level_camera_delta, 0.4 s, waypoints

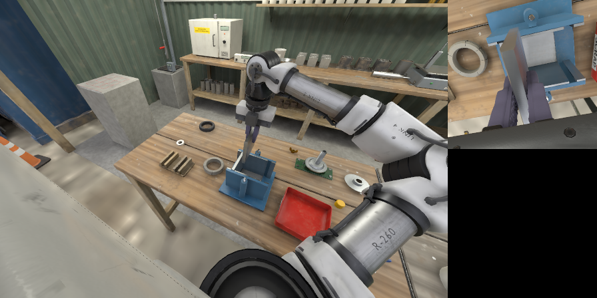R 95 335 403, -1 100 0, 89 0 -45, 12. Base. Camera 560, 0 69 72, 100 0 0

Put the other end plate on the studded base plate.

R557498489500500500488
